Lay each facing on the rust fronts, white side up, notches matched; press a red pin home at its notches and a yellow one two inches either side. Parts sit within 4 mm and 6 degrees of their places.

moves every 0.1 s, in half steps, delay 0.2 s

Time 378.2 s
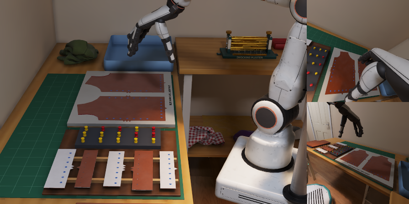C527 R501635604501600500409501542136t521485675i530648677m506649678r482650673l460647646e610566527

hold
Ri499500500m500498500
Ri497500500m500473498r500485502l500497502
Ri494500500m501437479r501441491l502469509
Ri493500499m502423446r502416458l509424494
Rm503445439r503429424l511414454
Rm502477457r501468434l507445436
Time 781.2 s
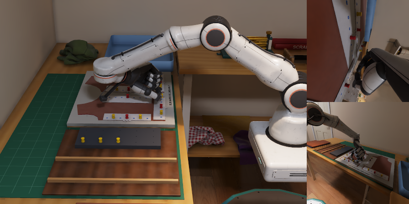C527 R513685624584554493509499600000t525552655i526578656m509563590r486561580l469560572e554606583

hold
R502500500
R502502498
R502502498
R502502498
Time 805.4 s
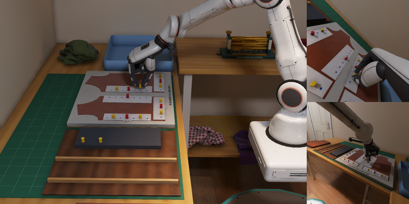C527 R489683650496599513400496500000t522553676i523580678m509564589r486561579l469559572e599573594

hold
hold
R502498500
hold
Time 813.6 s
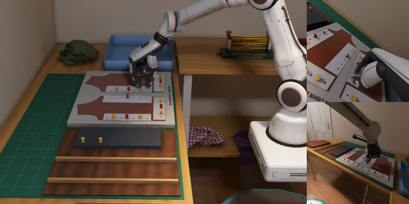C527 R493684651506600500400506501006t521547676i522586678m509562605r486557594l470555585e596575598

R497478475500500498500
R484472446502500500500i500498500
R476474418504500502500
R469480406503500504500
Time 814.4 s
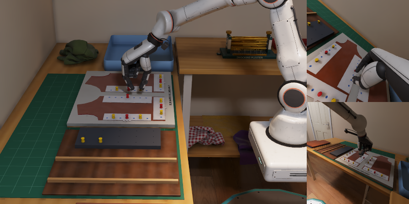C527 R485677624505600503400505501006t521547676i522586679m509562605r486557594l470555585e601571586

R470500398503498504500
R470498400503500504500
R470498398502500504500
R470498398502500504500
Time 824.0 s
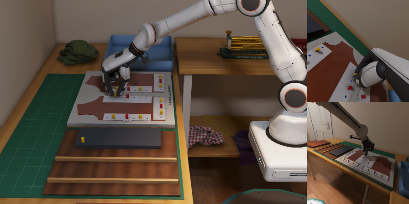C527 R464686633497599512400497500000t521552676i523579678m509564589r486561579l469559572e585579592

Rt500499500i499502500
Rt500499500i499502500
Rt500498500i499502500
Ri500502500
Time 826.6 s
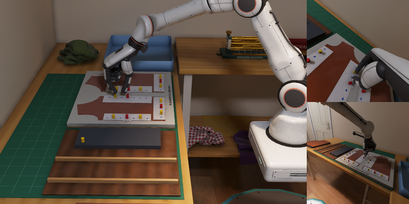C527 R468683633507600500400507500005t521547676i522585678m509562605r486557593l469555584e583580595

R479472423506500503500i500500499
R475472406505500505500i500498499
R474478398505500507500
R474484396505498507500i500499500
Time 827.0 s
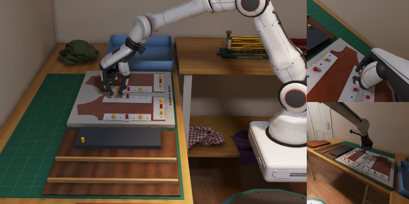C527 R464680619506600502400506501006t521547676i522587679m509562605r486557593l469555584e585578588

R472492396503498504500
R475496394503500504500
R476498396503500504500
R475498394503500504500
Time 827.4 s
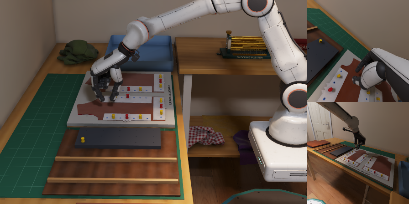C527 R458677597502600506400502500006t521547676i522586678m509562605r486557593l469555584e585577580

R474498398503500504500
R474498396503500504500
R474500396503500504500
R476506398503498504500
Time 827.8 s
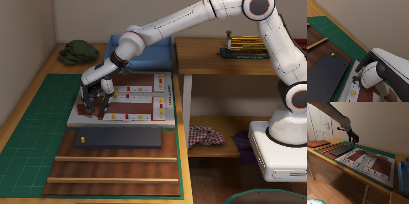C527 R451677574499600510400499500006t521547676i522586678m509562605r486557593l469555584e582578572

R477508407503498504500
R480514419
R486520446
R493524473
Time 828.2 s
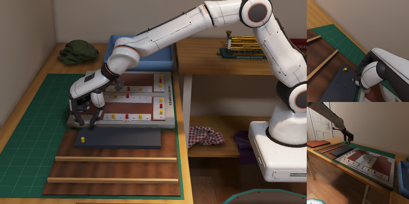C527 R445679553497599513400497500006t521547676i522586678m509562605r486557593l469555584e576582564

R499520492
R502510500
hold
hold
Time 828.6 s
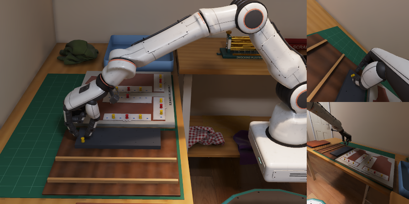C527 R444683547497599513400497500006t521547676i522586678m509562605r486557593l469555584e574584562

hold
hold
hold
R502498502
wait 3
R502502502
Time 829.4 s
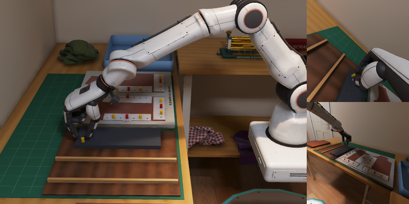C527 R444684547497599513400497500006t521547676i522586678m509562605r486557593l469555584e574584563

R502510502
R502514502
R502512500
R502506500
hold
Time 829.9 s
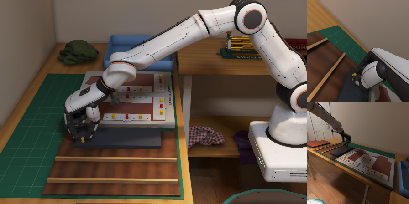C527 R444686547497599513400497500006t521547676i522586678m509562605r486557593l469555584e574585562

hold
Rt500501501i500496500
Rt501503501i501494500
Rt501504500i501494500
Rt501506500i501494500
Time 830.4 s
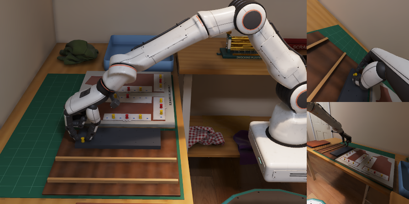C527 R444687547497599513400497500004t521548677i522584679m509562605r486557593l469555584e573585562

Rt500506500i500498500
Rt501507498i501492497m500500499r500500499l501500499
Rt501514495i502485494m500499495r500500496l501501496
Rt502519492i504479491
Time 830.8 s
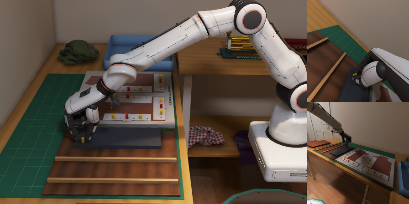C527 R444686547497599513400497500000t521551678i523581679m509562605r486557593l470555584e573585562

R502496502t502520493m500500495r500500496l501501496
R502484502t502520493m500500495r500500496l501501497
R504468502i503480493r500500496l501501497
R508452513m500500496r499501496l500501497
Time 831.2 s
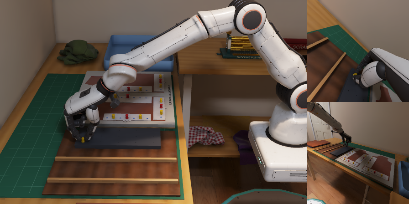C527 R444686547497599513400497500000t521552676i523579678m509562600r486557589l470557580e574584562

R515446528m500500496r499501496l500500497
R528452554m500500496r500501496l500501497
R539466573m500500496r500501496l500501497
R546478588
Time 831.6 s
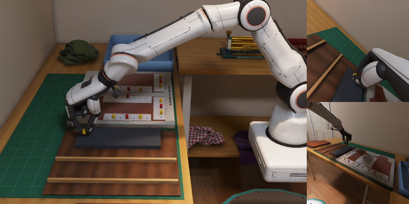C527 R446677551496599513400496500000t521552676i523579678m509562594r486558584l470558576e580580565

R548488588m500501497r499502498l500501498
R549494591
R549496593m500502498r499502499
R549498593
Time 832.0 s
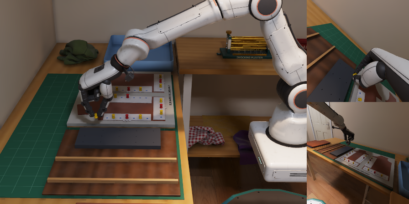C527 R456673570496599512400496500000t521552676i523579678m509563591r486560580l469559573e590574572

R547498590
R547498590
R548498588
R549498591
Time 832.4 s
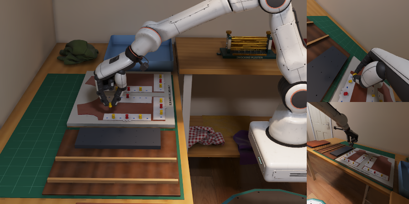C527 R466672589496599512400496500000t521552676i523579678m509564589r485561580l469559572e598570577

R549498591
R548500588
R547502590
R548510586
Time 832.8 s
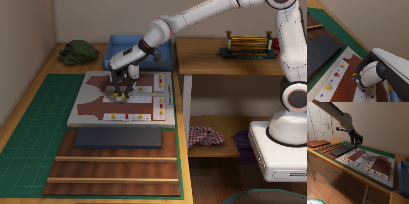C527 R477672609496599512400496500000t521552676i523579678m509564589r485561580l469559572e605569580

R544514582
R538522569
R530530554
R517532528
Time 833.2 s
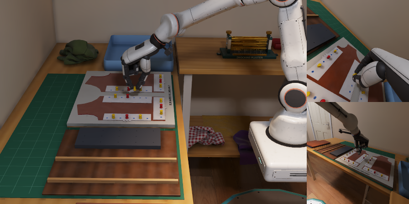C527 R487675627496599512400496500000t521552676i523579678m509564589r485561580l469559572e606569584

R507530509
R502518498
R500506498
hold
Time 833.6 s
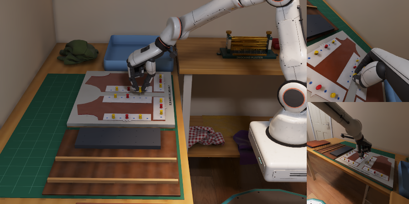C527 R490682633497599512400497500000t521552676i523579678m509564589r485561580l469559572e605569586

hold
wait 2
R502498498
R500498496
hold
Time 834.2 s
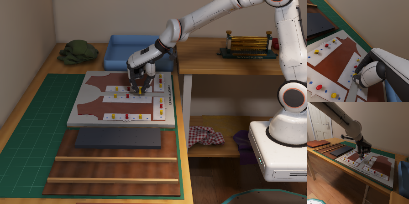C527 R490682633497599512400497500000t521552676i523579678m509564589r485561580l469559572e604569586

hold
hold
R502502502
R500504502
R500506502
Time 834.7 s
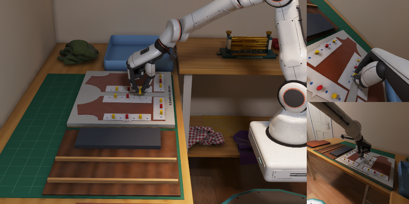C527 R490682632497599512400497500000t521552676i523579678m509564589r485561580l469559572e604569586

R502504500
hold
hold
hold
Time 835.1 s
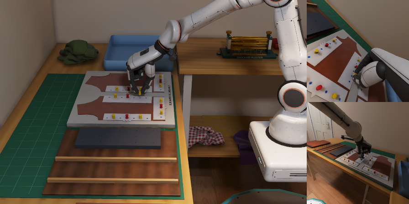C527 R489683633497599512400497500000t521552676i523579678m509564589r485561580l469559572e604570586

hold
R500500498
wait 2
R500498500
hold
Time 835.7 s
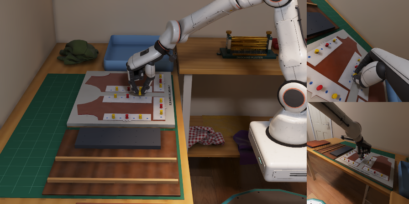C527 R489684632497599512400497500000t521552676i523579678m509564589r485561580l469559572e604570586

hold
R502500498
hold
R502500500
hold
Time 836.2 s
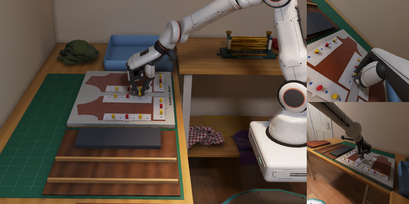C527 R489684632497599512400497500000t521552676i523579678m509564589r485561580l469559572e603570586

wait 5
R500498502
hold
hold
hold
hold
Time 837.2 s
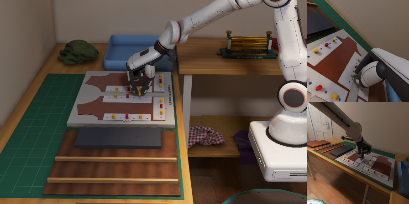C527 R489684633497599512400497500000t521552676i523579678m509564589r485561580l469559572e603570587

R504500498
hold
R502498500
hold
hold
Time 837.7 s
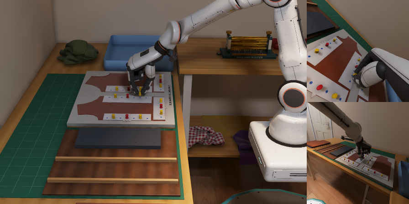C527 R489684633497599512400497500000t521552676i523579678m509564589r485561580l469559572e603570587

hold
R500500500
R500502500
hold
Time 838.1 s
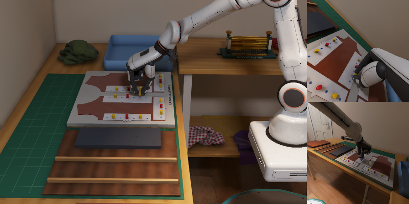C527 R489684633497599512400497500000t521552676i523579678m509564589r485561580l469559572e603570587

R502502500
hold
hold
hold
R502502498
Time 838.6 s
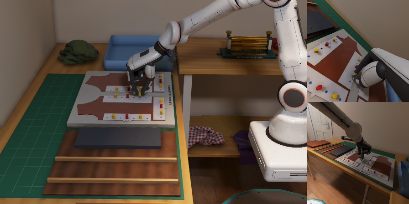C527 R489684633497599512400497500000t521552676i523579678m509564589r485561580l469559572e603570587

hold
R500500500
hold
hold
hold
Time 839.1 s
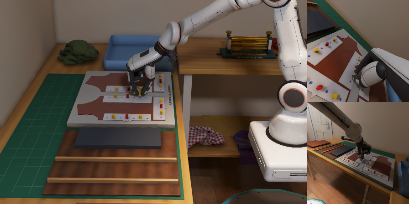C527 R489685633497599512400497500000t521552676i523579678m509564589r485561580l469559572e603570587

R502502500
R502504500
hold
R502504500
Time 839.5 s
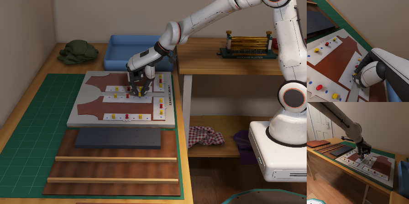C527 R489685633497599512400497500000t521552676i523579678m509564589r485561580l469559572e603570587

R502504500
R500504500
hold
hold
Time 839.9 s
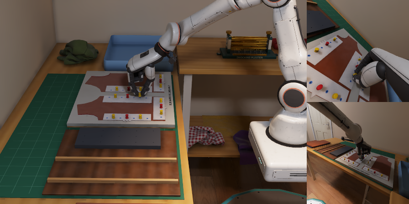C527 R489686633497599512400497500000t521552676i523579678m509564589r485561580l469559572e602570587

R502502498
hold
R500498500
hold
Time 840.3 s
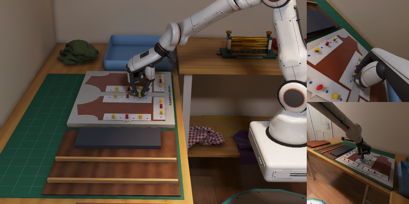C527 R489686633497599512400497500000t521552676i523579678m509564589r485561580l469559572e602570587

hold
hold
Rt502516495i503482493
Rt501507498i501492497
Rt500499500i500501500
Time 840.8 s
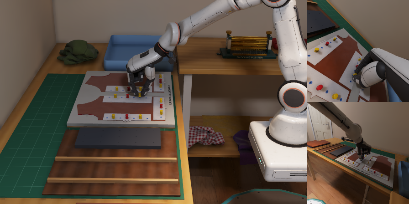C527 R489686633497599512400497500000t521552676i523579678m509564589r485561580l469559572e602570587

hold
Rt500499500i500502500
Rt500498500i500502500r501500500l499500500
Rt500496500i499505500m500500501r501500501l499500501
Rt500496500i499506500m500501505r501498506l499500504
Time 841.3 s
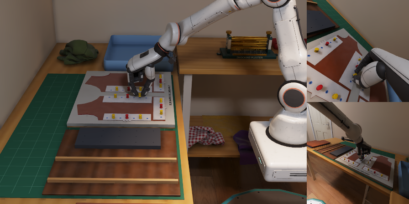C527 R489686633497599512400497500002t521549677i523581678m509564589r485561580l469559572e602570587

Ri499504500m500498509r500498505l501497507
Rt500501500m499498511r499498509l503495506
Rl502497505
R502492500496500498500m500500503r500499507l501499505
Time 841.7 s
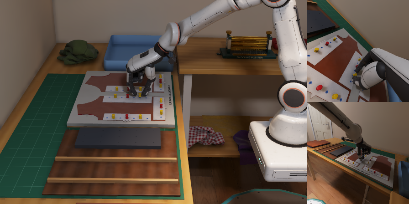C527 R489686633497599512400497500008t521545677i522586678m509563596r486559585l468557578e602570587

R502484502493500493500m500500503r500500503
R510478503489500491500m500500503r500500503
R518478504487502490500r500500501l501500501
R522484505489502491500m500500502
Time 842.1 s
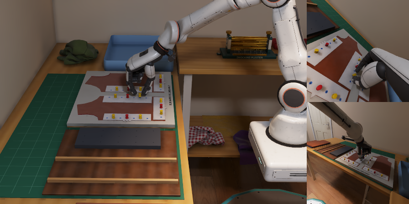C527 R489684633500600509400500500006t521547677i522586678m509562603r486558593l469555583e602570588

R520494504489500489500
R514506502
R506512501
R504518500
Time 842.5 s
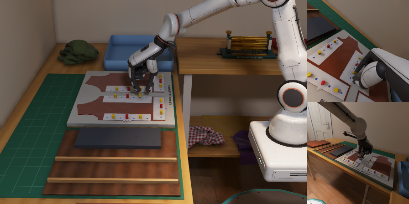C527 R494681633507600500400507500006t521547677i522586678m509562605r486558593l470555584e602571589

R504528500
R504524498i500501500
hold
R504518498i499505501
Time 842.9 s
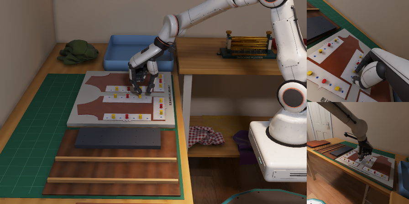C527 R494684634506600500400506500004t521547677i523583677m509562605r486558593l470555584e601571590

Ri499507502
R504516498i499508502
R504504498i498509503
R504488498i498510503
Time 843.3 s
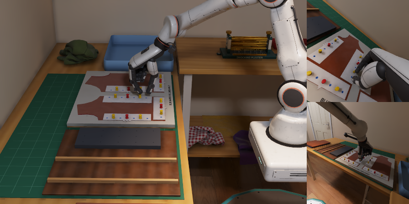C527 R494684633506600500400506500004t521547677i523581676m509562605r486558593l470555584e601571590

R502464498i498510503
R500436498i499503501
R500424500500500500500i500497499
R500424500i501495499
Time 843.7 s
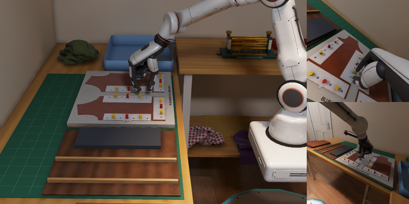C527 R494676633507600500400507500009t521547677i521591680m509562605r486558593l470555584e604570588

R502440500500500500500i501496499
R500454500
R500474500
hold
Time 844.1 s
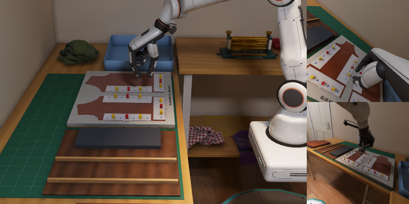C527 R494663633507600500400507500006t521547677i522586679m509562605r486558593l470555584e607569586

hold
hold
R502498500
hold
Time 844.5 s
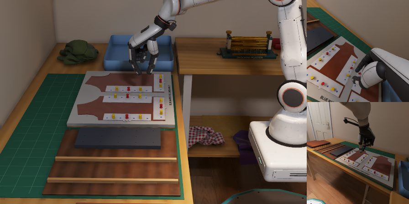C527 R494662633507600500400507500006t521547677i522586678m509562605r486558593l470555584e607569586

hold
hold
hold
hold
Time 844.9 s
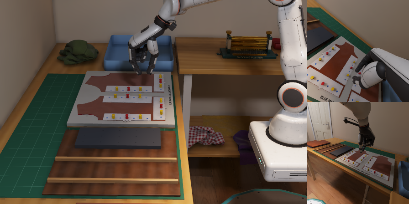C527 R494662633507600500400507500006t521547677i522586678m509562605r486558593l470555584e607569586

hold
hold
hold
hold
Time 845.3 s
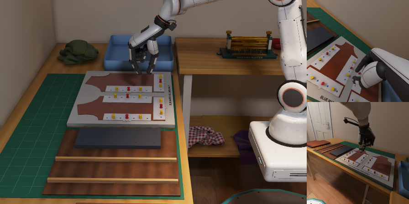C527 R494662633507600500400507500006t521547677i522586678m509562605r486558593l470555584e607569586

done
